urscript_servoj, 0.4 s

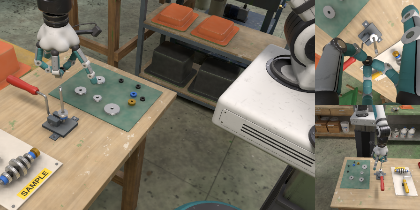R joints -25 41 90 0 49 -66, 601 252 196, 1 -1 -100, -2 100 -1, 14, tips 0 -15 132, 91 -30 145, 9 12 132, -9 12 132, -91 -29 145. Torso joints 815. Base. Camera 27 708 709, 37 -66 -65, -81 -57 12
servoj([-0.4371, 0.7089, 1.5644, -0.0074, 0.8632, -1.1510])
rq_move(232)
set_thumb([0.000, -0.015, 0.132])
set_index([0.091, -0.030, 0.145])
set_middle([0.009, 0.012, 0.132])
set_ring([-0.009, 0.012, 0.132])
set_little([-0.091, -0.029, 0.145])
set_torso([0.815])
set_base([0.000, 0.000, 0.0000])

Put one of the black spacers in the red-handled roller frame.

servoj([-0.4757, 0.7030, 1.5701, -0.0005, 0.8635, -1.1033])
rq_move(255)
set_thumb([0.000, -0.011, 0.129])
set_index([0.090, -0.030, 0.145])
set_middle([0.007, 0.010, 0.129])
set_ring([-0.007, 0.008, 0.130])
set_little([-0.090, -0.029, 0.145])
